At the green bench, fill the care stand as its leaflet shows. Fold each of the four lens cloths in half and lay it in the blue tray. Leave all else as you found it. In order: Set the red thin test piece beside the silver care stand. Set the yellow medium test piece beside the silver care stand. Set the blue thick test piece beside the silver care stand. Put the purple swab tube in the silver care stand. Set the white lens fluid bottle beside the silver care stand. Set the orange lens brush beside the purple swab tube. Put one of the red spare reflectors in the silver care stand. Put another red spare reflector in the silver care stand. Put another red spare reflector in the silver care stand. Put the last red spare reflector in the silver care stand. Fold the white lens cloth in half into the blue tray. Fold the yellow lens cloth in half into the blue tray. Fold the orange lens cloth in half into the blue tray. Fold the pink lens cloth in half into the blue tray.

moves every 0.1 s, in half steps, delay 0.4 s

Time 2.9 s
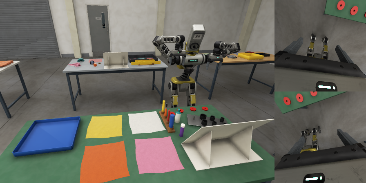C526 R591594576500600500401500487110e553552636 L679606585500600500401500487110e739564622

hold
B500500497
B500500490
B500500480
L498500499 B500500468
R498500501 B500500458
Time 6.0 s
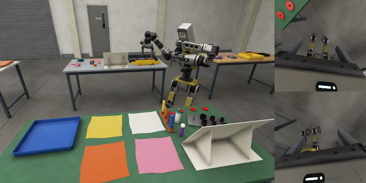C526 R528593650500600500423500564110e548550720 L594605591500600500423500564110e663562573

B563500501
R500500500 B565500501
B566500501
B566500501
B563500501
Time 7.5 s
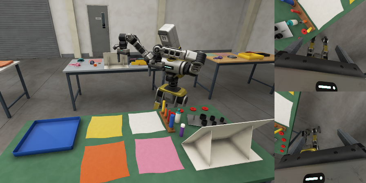C526 R471593580500600500423500564110e490550650 L538605522500600500423500563110e607562504

B503500500
B505500500
B505500500
B505500500
B506500500
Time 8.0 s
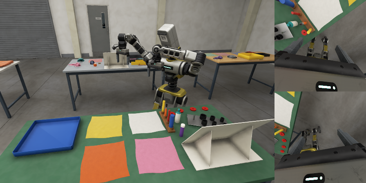C526 R470593579500600500423500563110e488550648 L536605521500600500423500563110e605562501

B507500500
B508500500
B508500500
B508500500
B509500500
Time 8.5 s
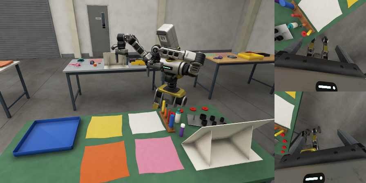C526 R468593576500600500423500563110e486550645 L534605518500600500423500563110e603562499

B510500501
B510500501
B510500500
B510500500
B510500500
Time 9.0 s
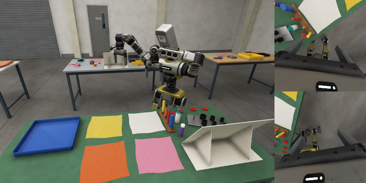C526 R465593572500600500423500563110e483550641 L531605514500600500423500563110e600562495

B511500500
B511500500
B510500500
B510500500
B510500500
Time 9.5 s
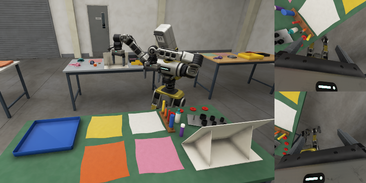C526 R461593568500600500423500563110e479550637 L528605510500600500423500563110e596562491

B510500500
B509500500
R500500500 B508500501
B508500501
B508500500
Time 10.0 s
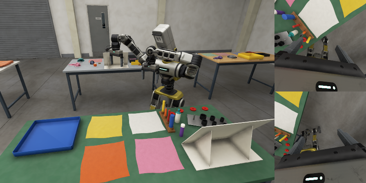C526 R458593564500600500423500563110e476550633 L525605506500600500423500563110e594562487

B507500500
B506500500
B505500500
B504500500
B503500500
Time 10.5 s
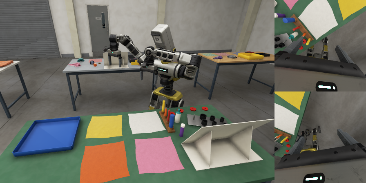C526 R455593560500600500423500563110e473550629 L521605502500600500422500563110e590562483

B503500500
hold
hold
hold
hold
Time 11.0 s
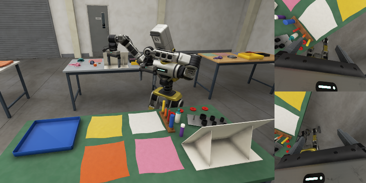C526 R454593558500600500422500563110e471550627 L520605500500600500422500563110e589562481

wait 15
B500500504
B500500512
B500500524
R501500498 B500500535
L502500499 B500500545
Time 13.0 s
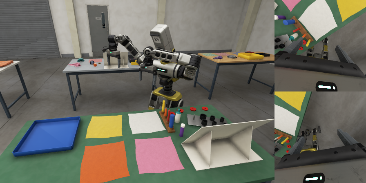C526 R453593558500600500422500563110e471550627 L520605500500600500422500563110e589562481

R501500498 B500500554
B500500561
R502500499 B500500567
B500500572
B500500575
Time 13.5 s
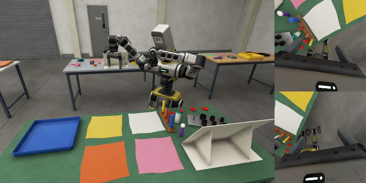C526 R458593543500600500415500553110e466550611 L532605494500600500415500553110e604562485

B500500576
L502500501 B500500575
B500500573
L500500500 B500500570
B500500564
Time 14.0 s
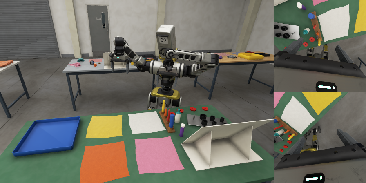C526 R472593516500600500405500531110e463550587 L555605487500600500405500531110e626562494

B500500557
B500500548
B500500539
L498500499 B500500529
R498500501 B500500518
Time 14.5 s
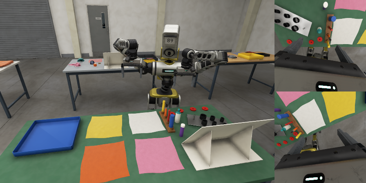C526 R495593491500600500400500504110e467550557 L583605486500600500400500504110e649562512

B500500507
L498500499
R498500499
hold
hold
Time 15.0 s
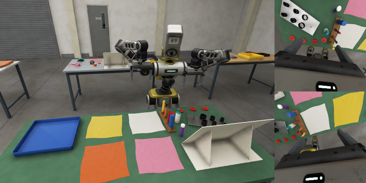C526 R509593482500600500401500490110e472550543 L597605488500600500401500490110e659562524

L488508499500500500494
L472520495500500500482
L457530490
L445538487500498500486
L439542488
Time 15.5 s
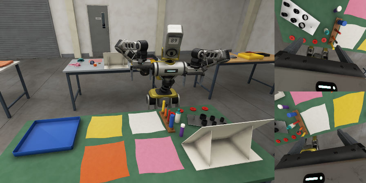C526 R508593482500600500401500490110e472550543 L597605488500600500401500490110e658562523

L435544489500500500486
L435546489e444512479
L437548487499498502481
L441552488
L447556490
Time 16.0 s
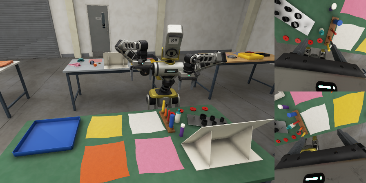C526 R508593482500600500401500490110e472550543 L584614485500600500401500489078e648565517

L455564492
L465568493498500499500
L477566494e476528489
L486560496e486524492
L494548500e494522492
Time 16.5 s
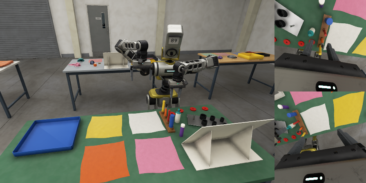C526 R508593482500600500401500490110e472550543 L567628482500600501401500488045e633571512

L498534501e497514495
L500516500
hold
L500500500
hold
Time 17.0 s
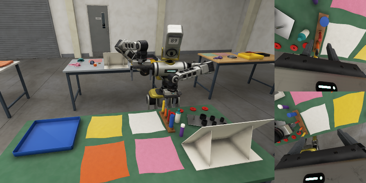C526 R508593482500600500401500490110e472550543 L561646481500600500401500488045e627580508

L500502500
L500512500
L502524501
L502538501502498501500
L502548499
L501550498
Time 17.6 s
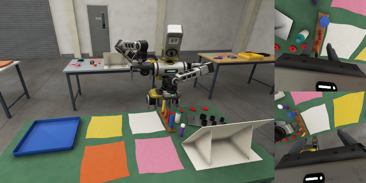C526 R508593482500600500401500490110e472550543 L561648481500600500401500488045e627581508

L500546500
L500536500
L502524501
L500512500
hold
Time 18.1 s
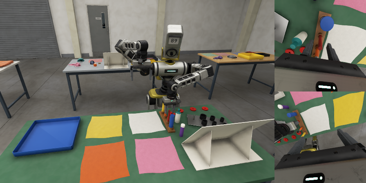C526 R508593482500600500401500490110e472550543 L562659481500600501401500487045e627586507

hold
L500500500500500500460
L500500500500500500460
L500500500500500500466
hold
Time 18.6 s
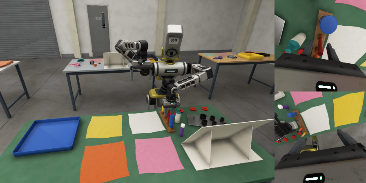C526 R508593482500600500401500490110e472550543 L562664481500600501401500487045e627589506

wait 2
L500482500e497482503
L500462500e501476504
L500442500e505472505
L502428499e506464508
L509420498e510458511
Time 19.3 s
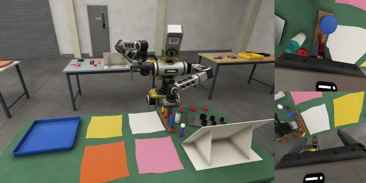C526 R508593482500600500401500490110e472550543 L562664481500600501401500487013e627589506

L517418498
L536428497
L555442494
L572462493
L581480493
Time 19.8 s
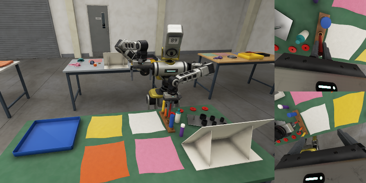C526 R508593482500600500401500490110e472550543 L562647481500600500401500487013e628580508

L585492492e570492519
L586498490e567494522
L585500492
L587502492
L588500490
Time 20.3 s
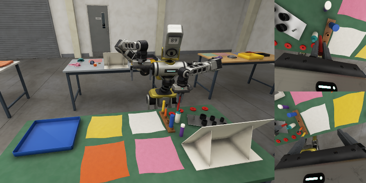C526 R508593482500600500401500490110e472550543 L579633479499600500401499487013e643574512

L588500490
L585500492e554504531
L585500492e549504532
L586500490e547508531
L588500490e544510530
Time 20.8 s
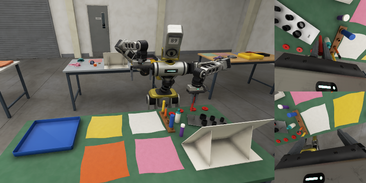C526 R508593482500600500401500490110e472550543 L605633476499600500401499487013e665576520

L587500492
L585500492
L586500490
L586500490
L585504492e526508528
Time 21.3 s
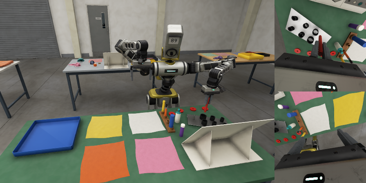C526 R508593482500600500401500490110e472550543 L629633474499600501401500487013e679578529

L583510491
L572530493
L559552495
L538562496
L515562498
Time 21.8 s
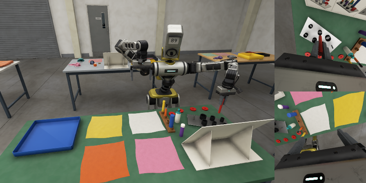C526 R508593482500600500401500490110e472550543 L653634472499600501401499487013e687582536

L504550499
L500536500
L500520500
hold
hold
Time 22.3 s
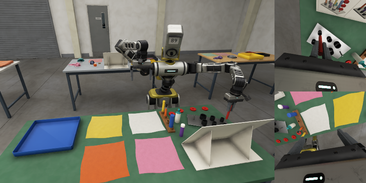C526 R508593482500600500401500490110e472550543 L664647470500600501401500487013e690588538

hold
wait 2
L500502500e499494502
L499506502e499494502
L499510502
L500512500
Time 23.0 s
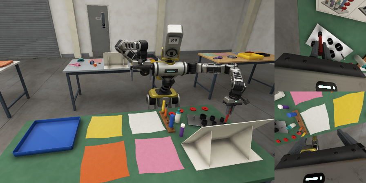C526 R508593482500600500401500490110e472550543 L664652470500600501401500487013e690590537

L502512501
L500510500
L500510500
L500510500
L500512500
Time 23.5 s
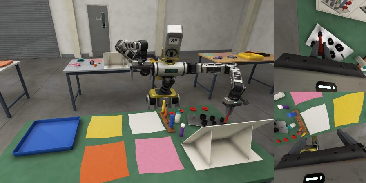C526 R508593482500600500401500490110e472550543 L664654471500600501401500487013e690590537

L500512500
L500510500
L500510500
L500510500
L500510500
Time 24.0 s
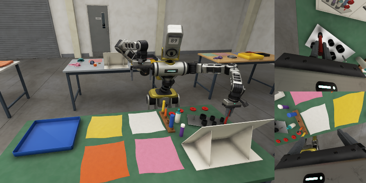C526 R508593482500600500401500490110e472550543 L665657471500600501401500487013e690591537

L500512500
L500512500
L500510500
L500510500
L500510500
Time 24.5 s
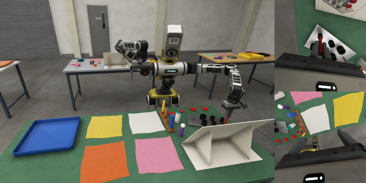C526 R508593482500600500401500490110e472550543 L665660471500600501401500487013e690593537

L500510500
L500506500
hold
hold
L500502500500500500532
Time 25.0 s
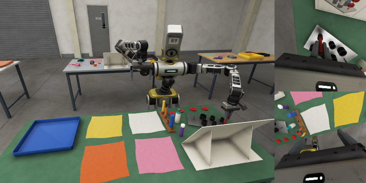C526 R508593482500600500401500490110e472550543 L665663471500600501401500487013e690594536

hold
hold
hold
hold
hold
hold
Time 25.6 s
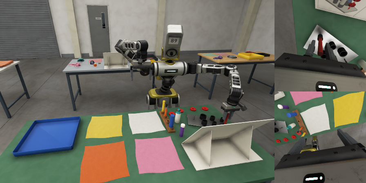C526 R508593482500600500401500490110e472550543 L665664471500600501401500487045e690594536

L500482500
L500462500
L500442500
L498426499e498470506
L489420503e497466505
L475422510e495466505
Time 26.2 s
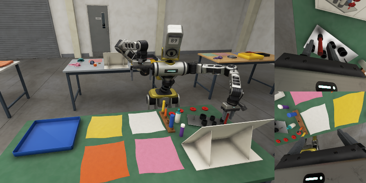C526 R508593482500600500401500490110e472550543 L665661471500600500401500487045e690593537

L454442519500500500500
L434464528
L423484531
L419494532500500500500
L418500534e485482488
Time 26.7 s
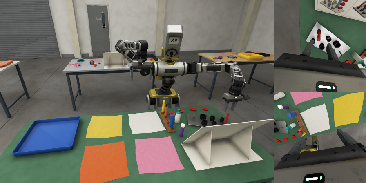C526 R508593482500600500401500490110e472550543 L662643472500600500401500487045e689586538

L418502534
L418500534
L416500533
L419500532
L419500532
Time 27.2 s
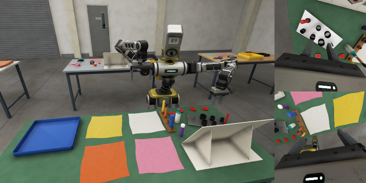C526 R508593482500600500401500490110e472550543 L639638481500600500401500487045e685580535

L418500534e458480470
L418500534
L418500534
L418500534
L419500532
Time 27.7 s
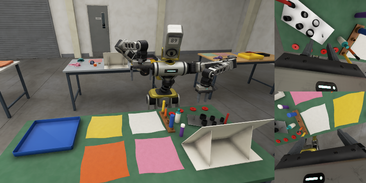C526 R508593482500600500401500490110e472550543 L616638491500600500401500487045e676576527

L419500532500500500503e435482472
L418500534e430480475
L418500534e430486477
L417500531e431490479
L419500532e426492484
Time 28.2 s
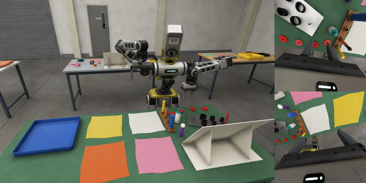C526 R508593482500600500401500490110e472550543 L595638499500600500401500487045e664573520

L418502534e423492487
L421508533e424498490
L437526525e436508491
L456542517e453516491
L477542508
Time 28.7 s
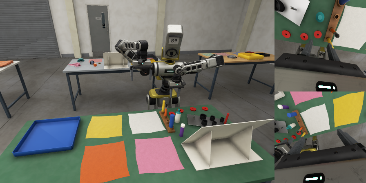C526 R508593482500600500401500490110e472550543 L570638509501600500401501487048e638569513

L493534504
L498518501
hold
L500500500
hold
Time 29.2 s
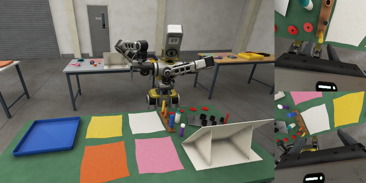C526 R508593482500600500401500490110e472550543 L557647515501600500401501487048e626572511

L500502500
L500510500
L500522500
L501536498
L501546498
L500546500
